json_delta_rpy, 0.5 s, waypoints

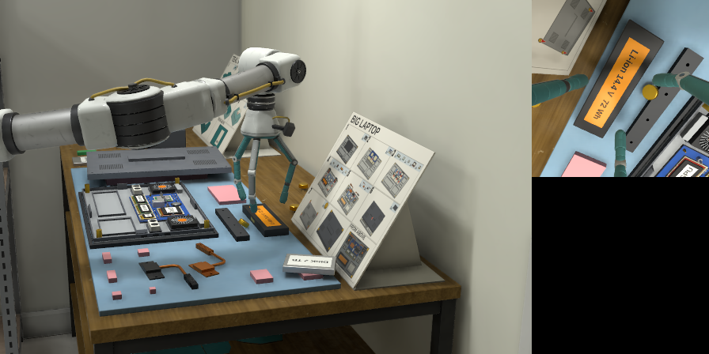R 745 -148 65, 0 0 -100, -100 4 0, 90, tips 0 -51 199, 45 26 200, -44 26 199. Base. Camera 255 -1649 553, 31 91 -27, 95 -32 1

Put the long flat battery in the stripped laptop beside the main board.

{"arm": {"position": {"x": 0.7, "y": -0.8, "z": -28.1}, "rotation": {"roll": 0.1, "pitch": -0.5, "yaw": 0.6}, "grip": 0.52, "thumb": {"thumb_x": 0.0, "thumb_y": -0.2, "thumb_z": 0.0}, "index": {"index_x": -0.1, "index_y": 0.0, "index_z": 0.2}, "middle": {"middle_x": -0.3, "middle_y": -0.2, "middle_z": 0.1}}}
